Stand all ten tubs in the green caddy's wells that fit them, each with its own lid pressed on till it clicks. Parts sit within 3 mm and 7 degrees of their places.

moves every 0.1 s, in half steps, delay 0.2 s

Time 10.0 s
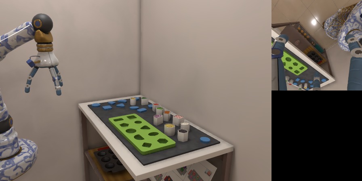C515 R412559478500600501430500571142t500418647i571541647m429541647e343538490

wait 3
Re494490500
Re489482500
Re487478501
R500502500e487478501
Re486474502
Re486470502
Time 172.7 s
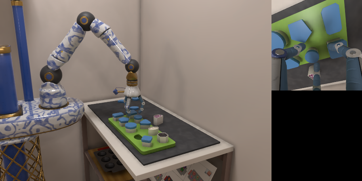C515 R495611563500600500537500593064t500461647i534520646m465520647e436493564

R507500623
R505500619
R507500618
R507500618
R507502612
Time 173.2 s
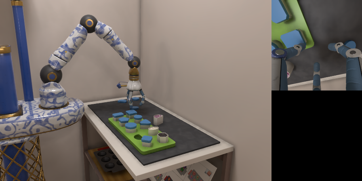C515 R497611592500600500537500593064t500461647i534520646m465520647e437497580

R505502593
R505504571
R502510542
R501514519
R500510504
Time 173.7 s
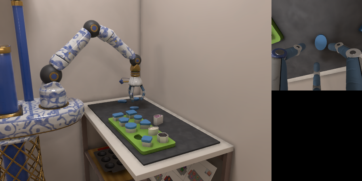C515 R498613617499600500537500593064t500461647i534520646m465520647e438503590

R500504500
hold
hold
R500512500t500501500m501499500
R499526498t500506498i494496499m507496498
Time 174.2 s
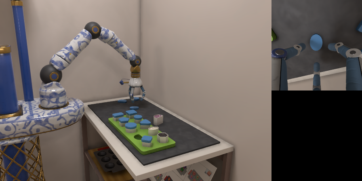C515 R498614618500600500537500593064t500461647i534520646m465520647e439504590

R499536498t500503500i499499501m502499500
R500540500t500504499i496498499m504498499
R500540500t500499501i500500501m499500501
R500538500
R500528500
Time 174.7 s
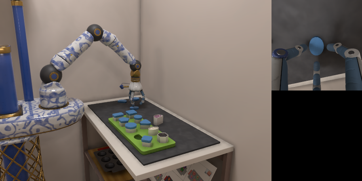C515 R499623618500600500537500593055t500465646i531518646m469518646e442508592

R500518500
R500508500
hold
hold
Rt500506500i495497500m505498500
hold
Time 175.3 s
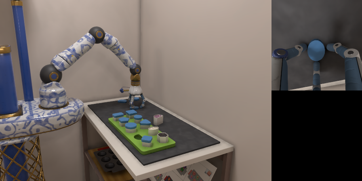C515 R499627618500600501537499593057t500464647i532518647m468518647e443511593

Rt500506500
Rt500506500i495497500m505498500
Rt500506500i494497500m505497500
R501504497497500499500t500501500
Rt500504498i493496497m505497498
